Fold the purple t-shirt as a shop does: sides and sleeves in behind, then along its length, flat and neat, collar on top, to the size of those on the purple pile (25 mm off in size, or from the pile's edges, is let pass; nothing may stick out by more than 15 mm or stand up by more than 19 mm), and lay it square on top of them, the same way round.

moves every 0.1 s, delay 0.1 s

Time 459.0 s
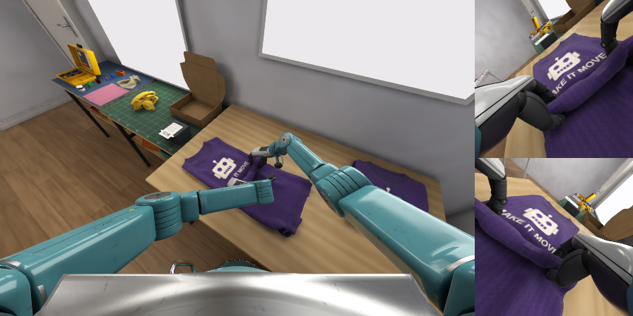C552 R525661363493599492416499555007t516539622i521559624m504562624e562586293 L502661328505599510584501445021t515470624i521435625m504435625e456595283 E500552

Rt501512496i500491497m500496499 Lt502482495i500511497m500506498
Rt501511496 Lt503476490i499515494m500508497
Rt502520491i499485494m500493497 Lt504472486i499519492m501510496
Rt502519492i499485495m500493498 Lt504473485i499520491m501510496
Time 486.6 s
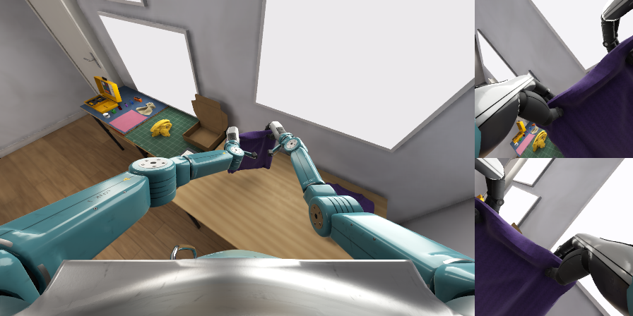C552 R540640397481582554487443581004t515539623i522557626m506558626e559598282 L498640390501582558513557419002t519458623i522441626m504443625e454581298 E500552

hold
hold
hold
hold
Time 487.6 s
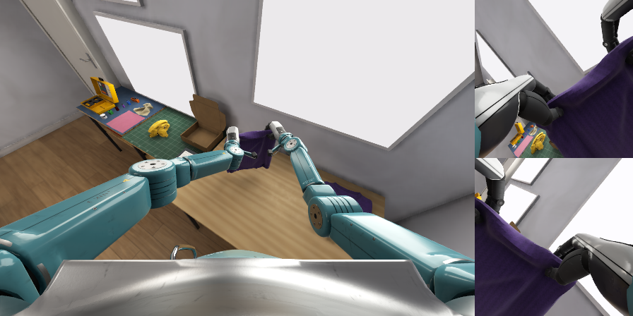C552 R540639397481582554487443581004t515539623i522557626m506559626e559598283 L498640390501582558513557419002t519458623i522441626m504443625e454582297 E500552

B497486455
B497483445
B496480437
B495479431
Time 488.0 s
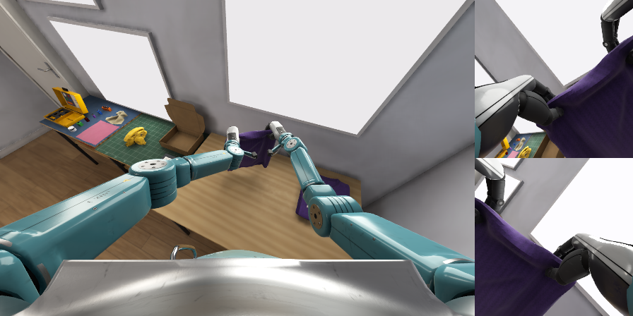C552 R540639397481582554487443581004t514539623i522557626m506559626e556598284 L498640390501582558513557419002t519458623i522441626m504443625e451582296 E500552

B495478426
B495477423
B495476423
Rt507537480 B495477424
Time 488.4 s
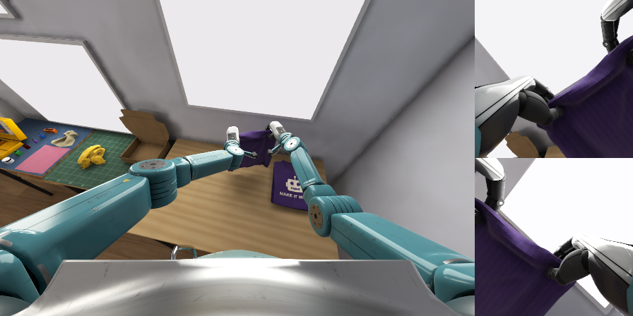C552 R540639397481582554487443581003t513540623i522557626m506559626e556598284 L498640390501582558513557419001t519458623i522441626m504443625e451582296 E500552

B495478427
B496479432
B496481439
B497484447
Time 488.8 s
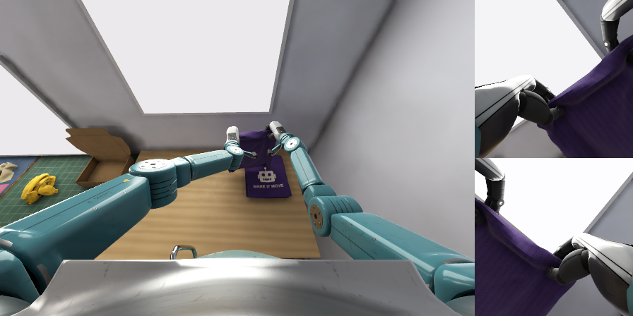C552 R540639397480582554487443581003t512540623i522557626m507560626e556598284 L498640390501582558513557419001t520458623i521441626m504443625e451582296 E500552

B498487457
B498490468
Rm498483492 L498500500 B499494479
hold
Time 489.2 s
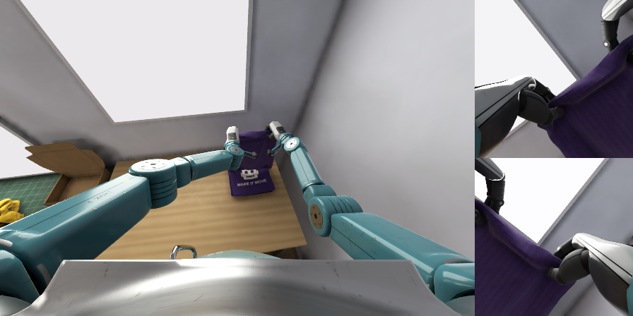C552 R540639397480582554487443581003t512540623i522557626m506560626e558598283 L498640390501582558513557419001t520458623i521441626m504444625e453582297 E500552

hold
Ri497472486
hold
Rt509537479
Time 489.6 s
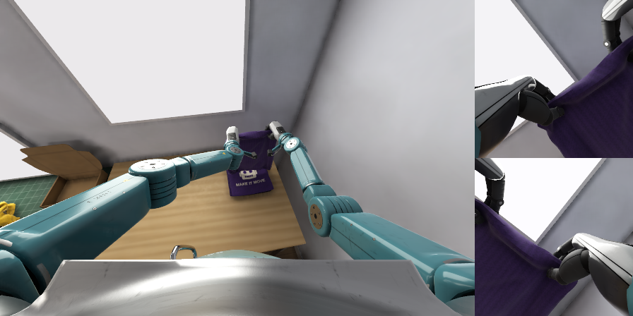C552 R540639397481582554487443581003t511540623i522557626m502559626e559598282 L498640390501582558513557419001t520458623i521441626m504444625e454582297 E500552

Rt509538479
Ri497472485
hold
hold
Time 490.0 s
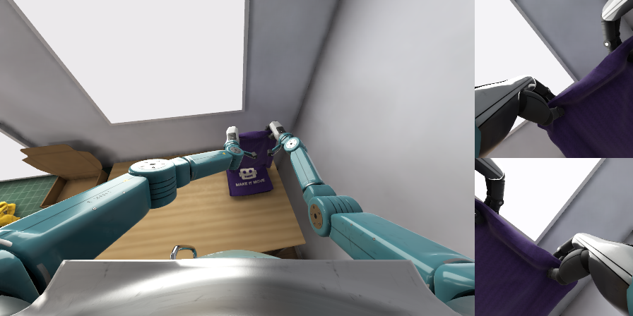C552 R540639397481582554487443581003t511539623i522556626m502559626e559598282 L498640390501582558513557419001t520458623i521441626m504444625e454582297 E500552

hold
hold
hold
hold
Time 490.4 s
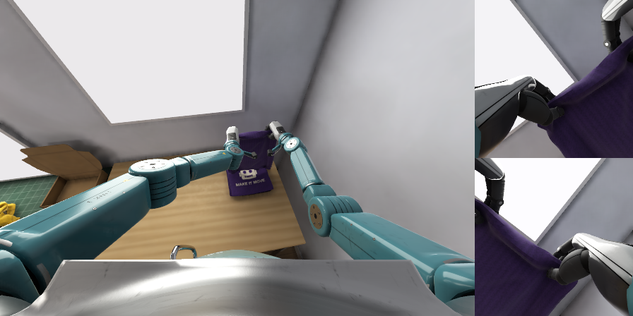C552 R540639397481582554487443581003t511539623i522556626m502559626e559598283 L498640390501582558513557419001t520458623i521441626m504444625e454582297 E500552

hold
hold
hold
hold
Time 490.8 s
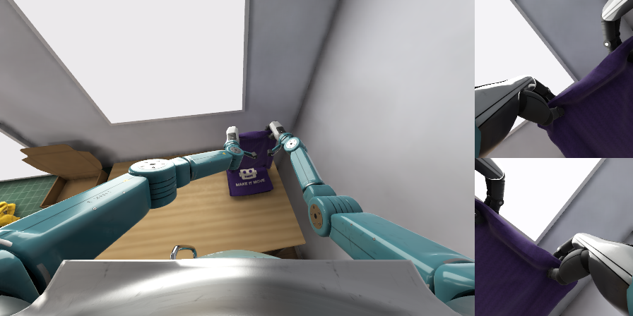C552 R540639397481582554487443581003t511539623i522556626m502559626e559598282 L498640390501582558513557419001t520458623i521441626m504444625e454582297 E500552

hold
hold
hold
hold
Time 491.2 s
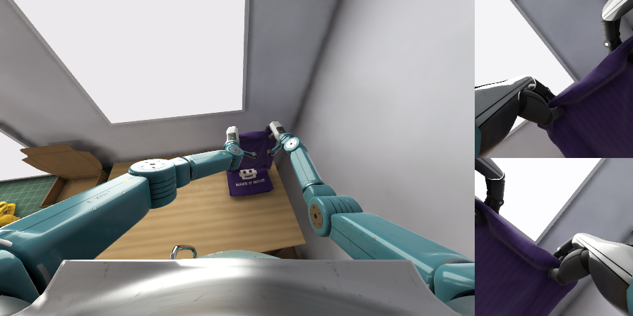C552 R540639397481582554487443581003t511539623i522556626m502559626e559598282 L498640390501582558513557419001t520458623i521441626m504444625e454582297 E500552

hold
hold
hold
hold
hold
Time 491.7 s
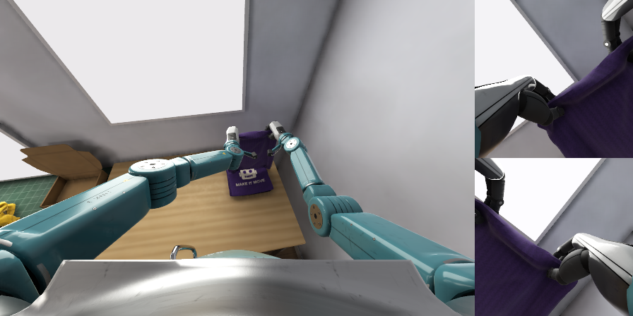C552 R540639397481582554487443581003t511539623i522556626m502559626e559598282 L498640390501582558513557419001t520458623i521441626m504444625e454582297 E500552

hold
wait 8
Re498505499 Le496502502
R500499500
Re496508498 Le493505503
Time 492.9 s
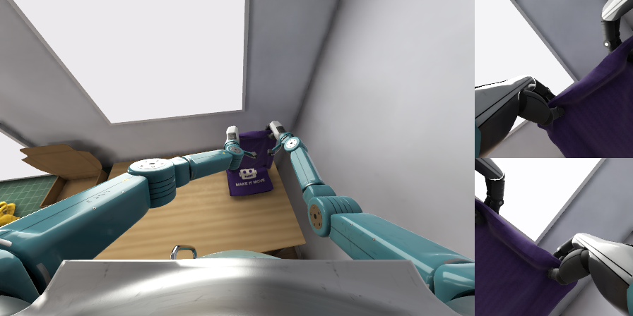C552 R540639397481582554487443581003t511539623i522556626m502559626e558598282 L498639390501581558513557419001t520458623i521441626m504444625e453582297 E500552

Re496509498 L500499500e493506503
Re496511498 Le492507503
Re496511498 Le492506503
Re495512498 Le492507504
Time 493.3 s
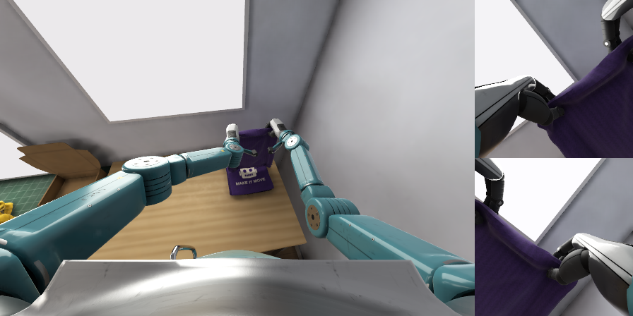C552 R540635397481582554487443581003t511539623i522556626m502559626e557599282 L498636390501582558513557419001t520458623i521441626m504444625e450581298 E500552

Re494513498 L500499500e492508504
Re495514498 Le492508504
R500499500e495515499 L500499500e492509504
Re495515499 Le491510504
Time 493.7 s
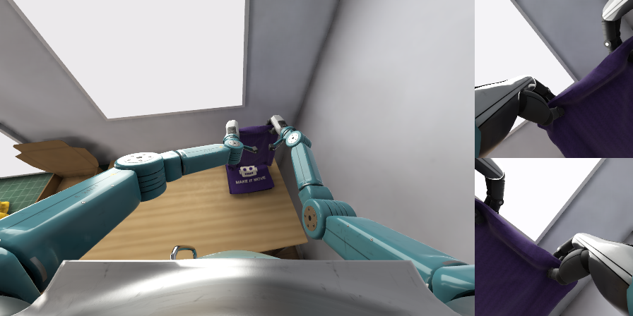C552 R540630397481582554487443581003t511539623i522556626m502559626e555599281 L498630390501581558513557419001t520458623i521441626m504444625e447579300 E500552

Re494516500 Le491510505
Re495517500 Le492510505
Re495518500 Le492511505
Re495518501 Le492512505
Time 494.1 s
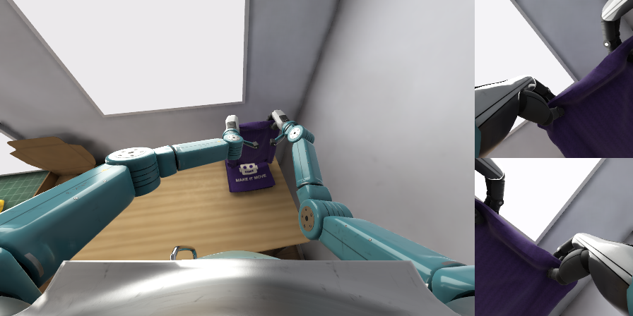C552 R540623397481582554487443581003t511539623i522556626m502559626e553599280 L498623390501582558513557419001t520458623i521441626m504444625e444576301 E500552

Re495518502 Le492512505
Re495519502 Le492512505
Re495519503 Le493513505
Re495519503 Le493513505
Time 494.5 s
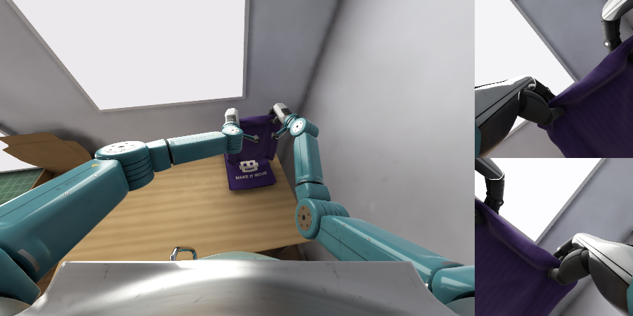C552 R540615396481582554487443581003t511539623i522556626m502559626e551598280 L498615389501581558513557419001t520458623i521441626m504444625e440573303 E500552

Re496519504 Le494512505
Re496518504 Le494512505
Re497518505 Le495512505
Re497518505 Le495513505
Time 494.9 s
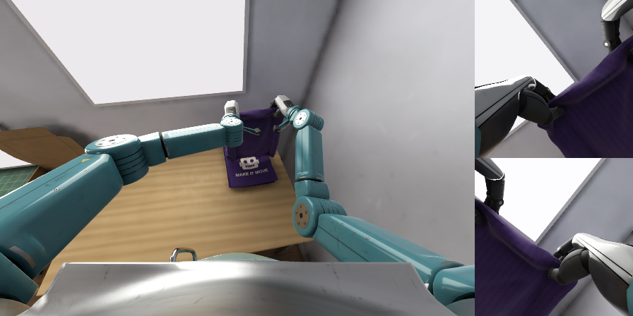C552 R540606396481582554487443581003t511539623i522556626m502559626e549597281 L498606388501582558513557419001t520458623i521441626m504444625e438569304 E500552

Re497518506 Le495513505
R500499500e497517506 L500499500e496513505
Re497516507 Le496512505
Re498516507 Le496512505
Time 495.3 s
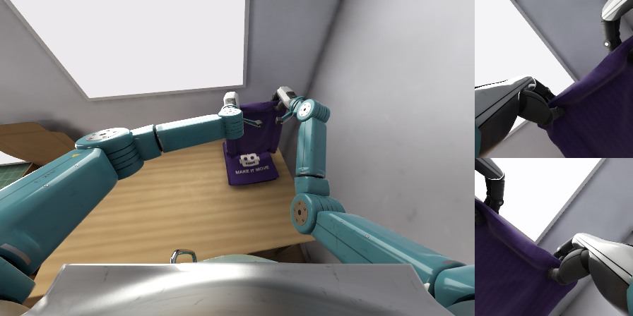C552 R540597394481582554487443581003t511539623i522556626m502559626e548595282 L498597387501582558513557419001t520458623i521441626m504444625e435566306 E500552

Re498516507 Le497512506
Re498516508 Le497512506
Re498516508 Le497512506
Re498516509 Le498512506
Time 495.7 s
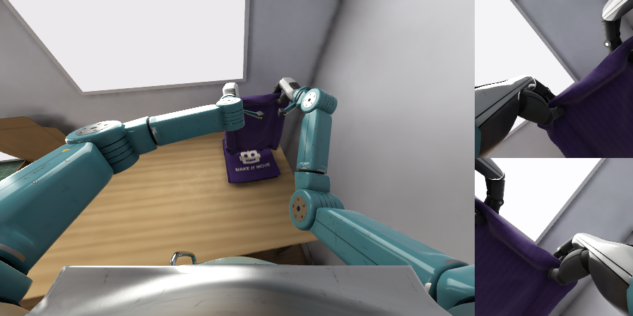C552 R540588393481582554487443581003t511539623i522556626m502559626e547593284 L498588386501582558513557419001t520458623i521441626m504444625e434562306 E500552

Re498516509 Le498512506
Re499516509 Le498512506
Re499515510 Le498512506
Re499515510 Le499512506
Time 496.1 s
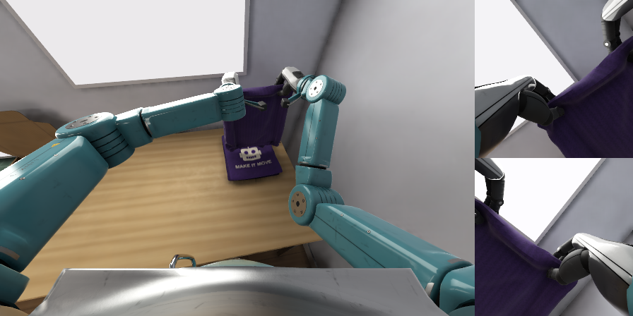C552 R540579391481582554487443581003t511539623i522556626m502559626e546591286 L498579384501582558513557419001t520458623i521441626m504444625e433558307 E500552

Re499514510 Le499512506
Re499514510 Le499512506
Re499514511 Le499512506
Re499514511 Le500512507
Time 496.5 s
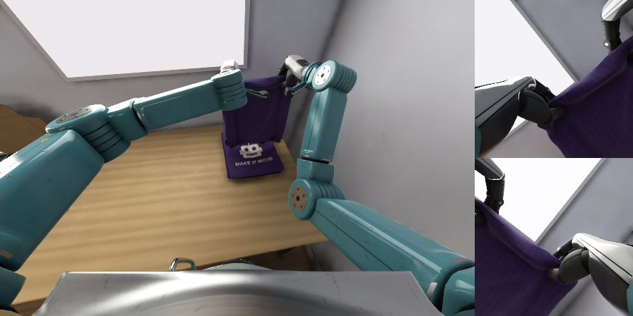C552 R540570389481582554487443581003t511539623i522556626m502559626e546588288 L498570382501582558513557419001t520458623i521441626m504444625e432554307 E500552

Re499513512 Le500512507
Re499513512 L500500500e500511507
Re499513512 Le500511507
R500500500e500512512 Le501512507
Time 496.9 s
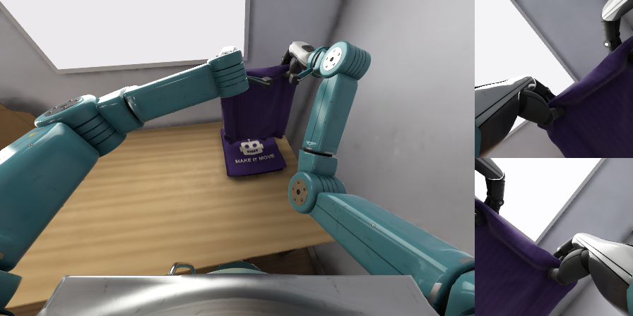C552 R540560386481582554487443581003t511539623i522556626m502559626e545584291 L498560379501582558513557419001t520458623i521441626m504444625e432550308 E500552

Re500512512 Le501511507
Re500511512 Le501510507
Re500509511 Le501509506
R500500500e500508509 L500500500e501508505
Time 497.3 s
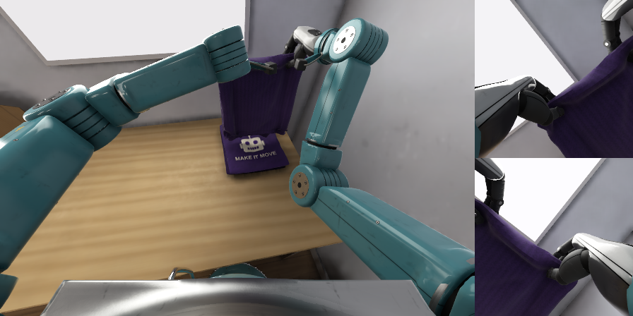C552 R540551383481582554487443581003t511539623i522556626m502559626e545580293 L498552376501581558513557419001t520458623i521441626m504444625e432546307 E500552

Re500507508 Le501508505
Re500507508 Le501507504
Re500506507 Le501506504
Re500505507 Le501506504
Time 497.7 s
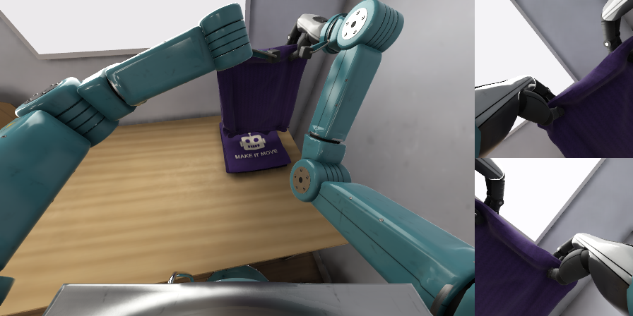C552 R540546381481582554487443581003t511539623i522556626m502559626e545577294 L498546374501581558513557419001t520458623i521441626m504444625e433543307 E500552

Re500505506 Le501505503
R500501500e500504505 L500501500e501505503
Re500504504 Le501504502
L500501500
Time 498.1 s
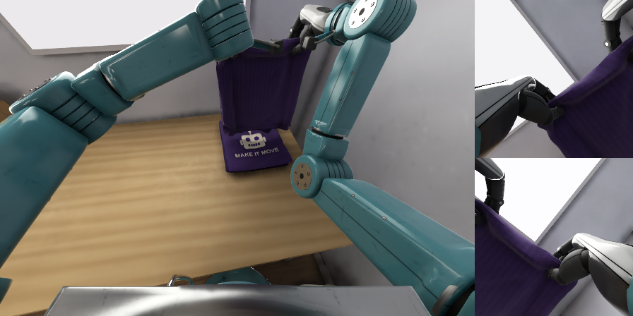C552 R540542380481582554487443581003t511539623i522556626m502559626e545575296 L498542373501582558513557419001t520458623i521441626m504444625e433541307 E500552

Re500502503 Le501502502
hold
hold
hold
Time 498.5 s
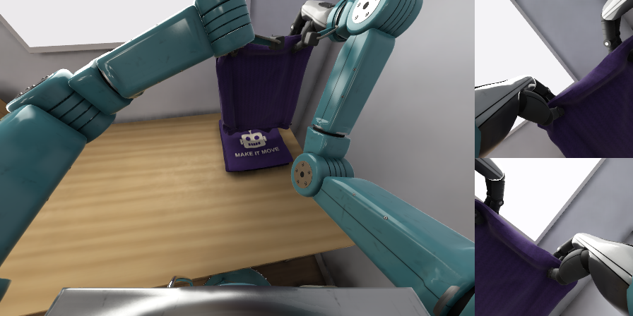C552 R540540379481582554487443581003t511539623i522556626m502559626e545574296 L498540372501582558513557419001t520458623i521441626m504444625e433541307 E500552

hold
hold
hold
L500500500
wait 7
L500500501
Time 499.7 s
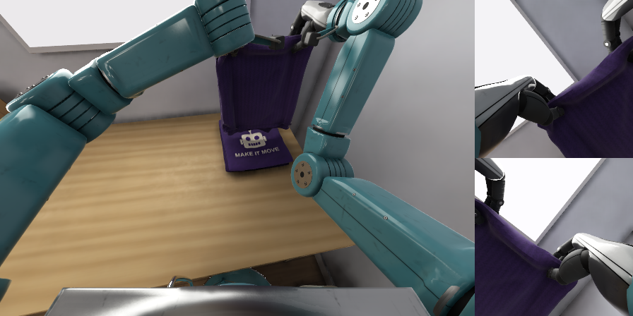C552 R540540379481582554487443581003t511539623i522556626m502559626e545574296 L498540372501581558513557419001t520458623i521441626m504444625e433541307 E500552

R500500501e507503502 L500500502
R500500504501500501500e510503502 L499500503
R500501506e510502501 L499500505501500500500
R499500507502500500500e509501501 L498499507502500500500
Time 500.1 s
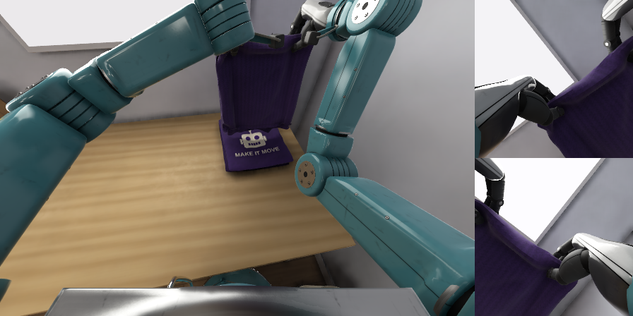C552 R540540380480581555487442581003t511539623i522556626m502559626e547575296 L498540373501581558513557419001t520458623i521441626m504444625e433540307 E500552

R498500508502500500500e508501501 L498500508502500501500
R498501511502500500500e508500502 L498500511502500501500
R498500512503500501500e509499502 L498500513502500500500
R498500514503500501500e511499502 L498500514503500500500
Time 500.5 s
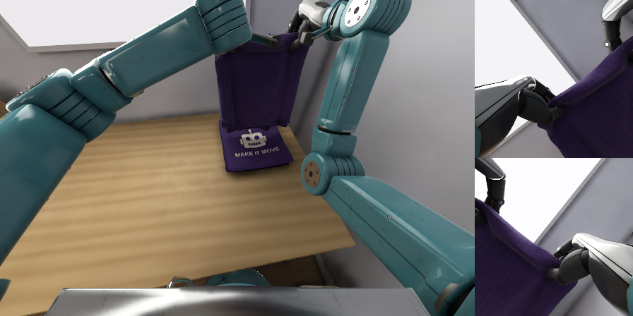C552 R539540384480580557487441579003t511539623i522556626m502559626e551575297 L497540377500580560513560421001t520458623i521441626m504444625e433540307 E500552

R497500516503500501500e514497503 L497500516503500500500
R497500517503500500500e515496503 L497501518503500501500
R497501518504500500500e515495503 L497501519504500501500
R497501519504500501500e514495503 L497501519504501500500
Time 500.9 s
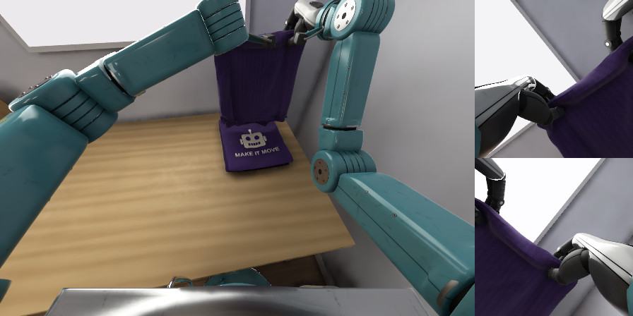C552 R538540391480577560487437577003t511540623i522556626m502559627e556574298 L496540384500577563512563423001t520458623i521441626m504444625e434541307 E500552

R497501520504500501500e513493504 L496501519504501500500
R496501520504500501500e512492504 L496501520503500501500
R497501519503500501500e511491504 L497501520503500501500
R498501518503500501500e510490504 L497501519504500500500
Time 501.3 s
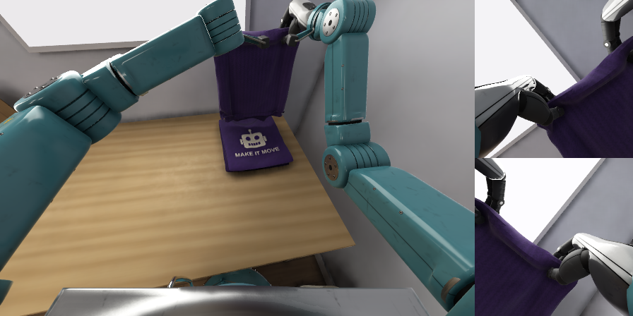C552 R536541400479574564488433574003t511540623i522556626m502559627e562571300 L495541393499574567512566426001t520458623i521441626m504444625e435541307 E500552

R497501519504500501500e509489504 L497501518504500500500
R496501520e508487504 L496502519503500500500
R496503520503500500500e506486505 L496502520503500501500
R497503520504500500500e504485505 L496503521504500501500i498528486
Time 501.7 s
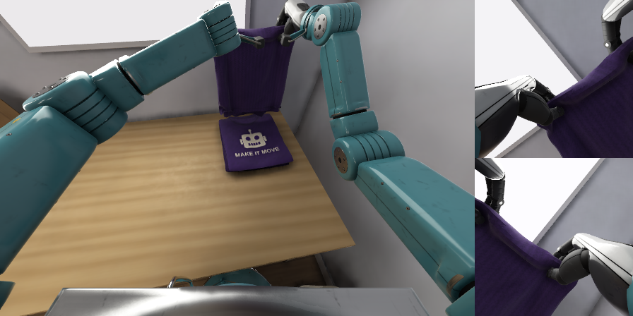C552 R535541408479572566489431571003t511540623i522556626m502559627e565565302 L493541401499571570512570429001t520458623i521441626m504444625e438541307 E500552

R497504521504500501500e501484505 L497504521504500500500
R497506521504500501500 L497506521503500500500
R497508520503500501500 L496508520503500501500
R496508517 L497509517
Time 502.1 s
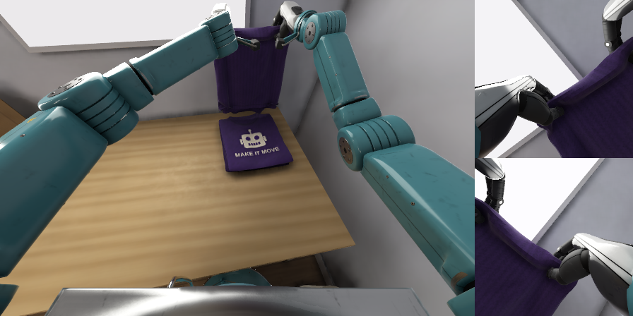C552 R534543417478568570489427568003t511540623i522556626m502560627e566559304 L492543411498568573511573432001t520458623i521440626m504444625e443541307 E500552

R497508513502500500500 L497509514502500500500
R498510510 L499510510
R499511508 L499511507
R499512505 L499512505
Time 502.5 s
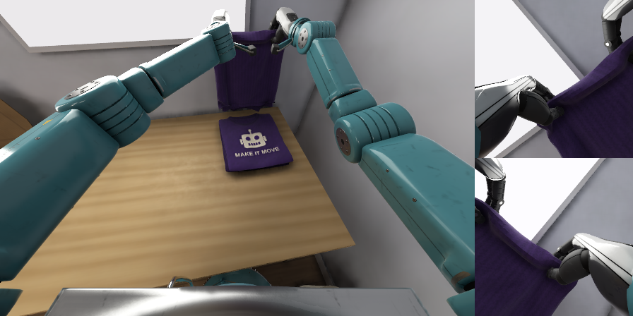C552 R533548423478567571489426566003t511540623i522556626m502560627e562553305 L491547416498567574511574434001t520458623i521440626m504444625e448542307 E500552

R499512503 L499512504
R499513502 L500512502
R500511502 L500511501e500502500
R500509501 L500509501e499499500
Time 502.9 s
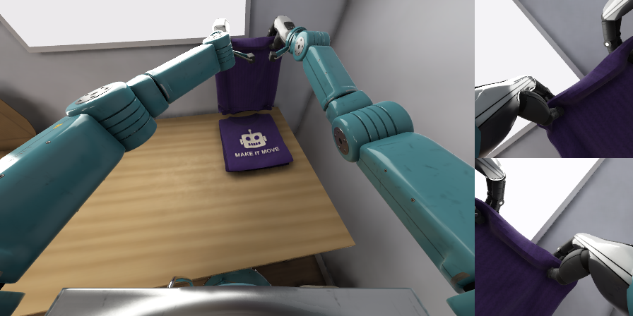C552 R533553424478567571489426566003t511540623i522556626m502560627e561553305 L491553418498567574511574434001t520458623i521440626m504444625e450544307 E500552

R500507501 L499506501e499499500
R500505500 L500505500
R500502500
R500501500 L500501500
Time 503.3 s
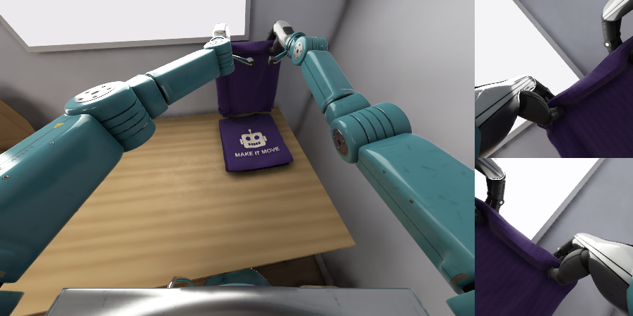C552 R533555424478567571489426566003t511540623i522556626m502560627e560553305 L491555418498567575511574434001t520458623i521440626m504444625e450544307 E500552

hold
hold
hold
hold
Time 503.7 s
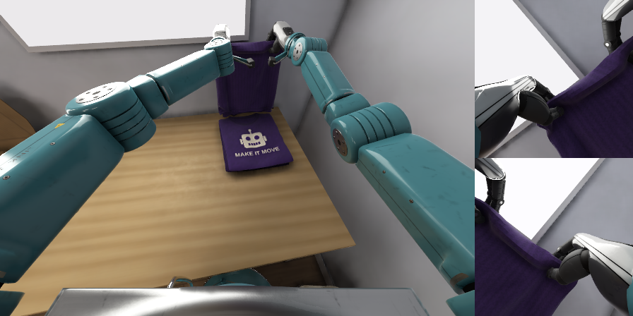C552 R533555425478567571489426566003t511540623i522556626m502560627e560553305 L491555418498567574511574434001t520458623i521440626m504444625e450544307 E500552

hold
hold
hold
hold
hold
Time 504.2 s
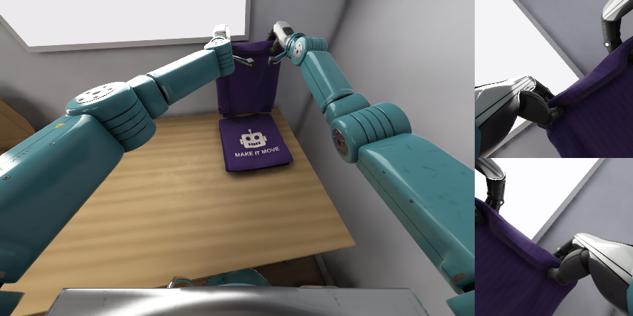C552 R533555425478567571489426566003t511540623i522556626m502560627e560553305 L491555418498567574511574434001t520458623i521440626m504444625e450544307 E500552

hold
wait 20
R500501499 L500501499
R500503499 L500503499
R500504499 L500504499
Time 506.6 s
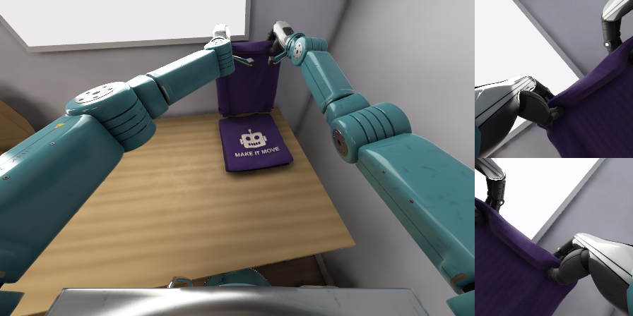C552 R532555424478567571489426566003t511540623i522556626m502560627e560554305 L491555418498567574511574434001t520458623i521440626m504444625e450545307 E500552

R500505499 L500505499
R501507499 L500507499
R501508498 L500508498
R500509497 L501509497
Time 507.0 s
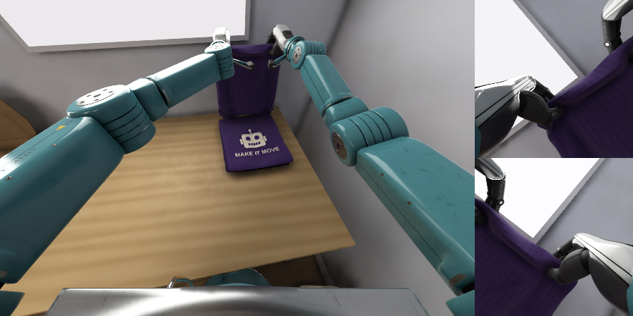C552 R533558424478567571489426566003t511540623i522556626m502560627e561556305 L491558417498567574511574434001t520458623i521440626m504444625e450546307 E500552

R500510497 L501510497
R501511496 L500511496
R501511495 L500511495
R501511495 L500511495
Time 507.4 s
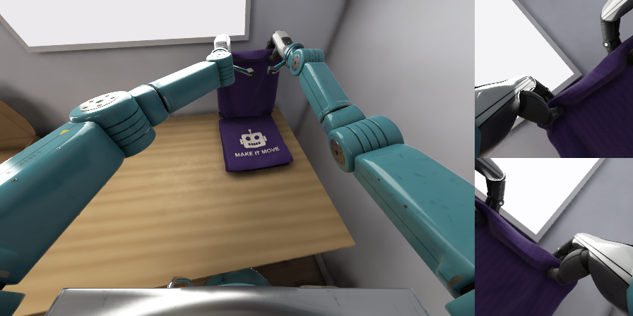C552 R533562423478567571489426566003t511540623i522556626m502560627e562560304 L491562416498567574511574434001t520458623i521440626m504444625e448549306 E500552

R501510494 L502510493
R502510492 L502510492
R502510491 L501509491501500500500
R501510490501499500500 L501509491
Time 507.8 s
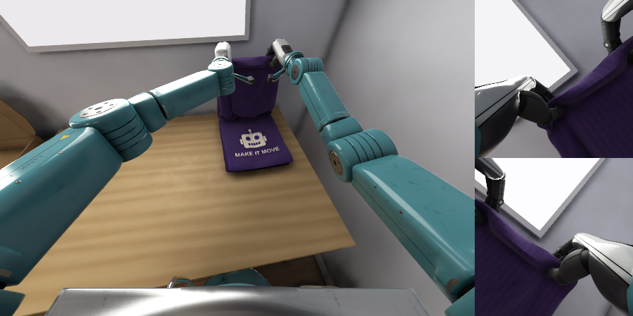C552 R533566420478567571489426566003t511540623i522556626m502559627e563566301 L491566413498567575511574434001t520458623i521440626m504444625e446552306 E500552

R501509490 L501510490
R502509489501500501500 L502509489
R502508488 L503508488501500500500e492504499
R502509488501500500500 L502508488e492504499
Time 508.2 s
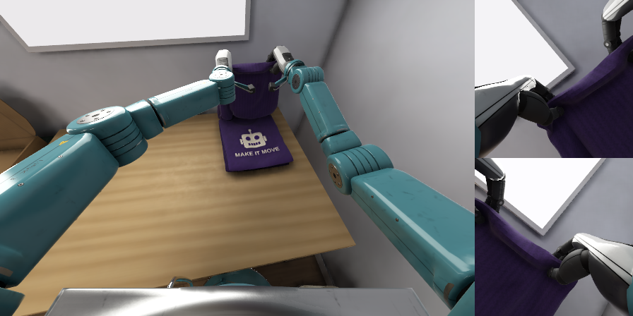C552 R534570416477566572489425565003t510540623i522556626m502560627e565574298 L492570409498566575511575435001t520458623i521440626m504444625e442555306 E500552

R502508488 L501508488501500500500e492505498
R502508488 L502509488
R502508488501500500500 L502508488501500501500
R502509489 L502508489
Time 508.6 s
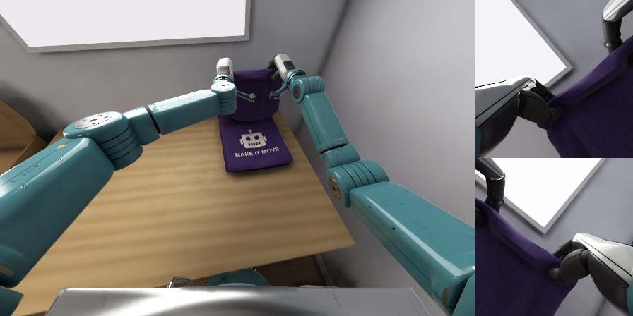C552 R535574411477565573489424564003t510540623i522556626m502560627e567581294 L493574404499565576511576436001t520458623i521440626m504444625e439558305 E500552

R502505493 L501505493
R501502497
R500500500
hold
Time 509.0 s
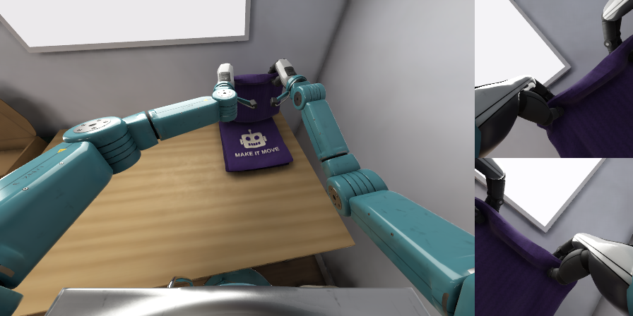C552 R535576408478564573489424564002t510540623i522556626m502560627e567585291 L493576401498564576510576436001t520458623i521440626m504444625e437559305 E500552

hold
hold
hold
R501503495 L501503495
R501507490 L502507491501500500500
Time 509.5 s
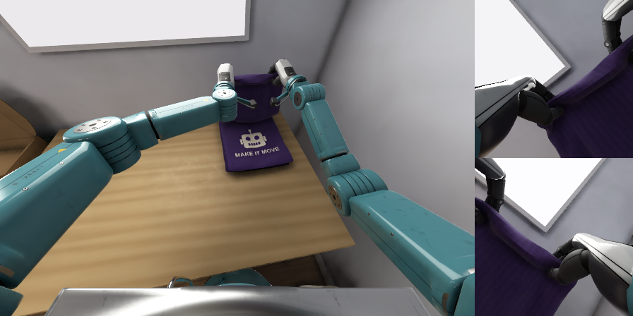C552 R535576408478564573489424564002t510540623i522556626m502560627e567585291 L493576401498565576510576436001t520458623i521440626m504444625e437559305 E500552

R502509489501500501500 L502510489
R502509490 L502509489501500500500
R502509490 L502509490
R502509489 L502509490
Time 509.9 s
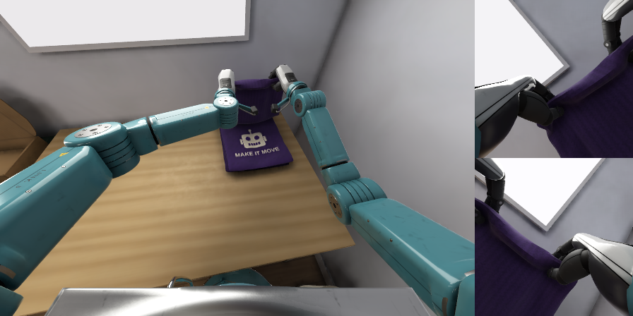C552 R536580404477564574490423563002t510540623i522556626m502560627e568589287 L494579397498564577510577437001t520458623i521440626m504444625e436562304 E500552

R502509489501500500500 L502509490
R502510489 L502509489501500500500
R502509490 L501510489
R502509490 L501509490e497503499
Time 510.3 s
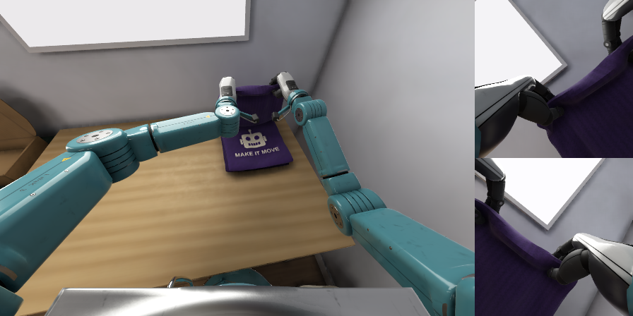C552 R537584399477563574490423563002t510540623i522556626m502560627e569594283 L495583392498563577510577437001t520458623i521440626m504444625e435565303 E500552

R502509490 L502509490
R501509490501500500500 L502509490
R501509490 L502509489501500500500
R502510489 L502509489
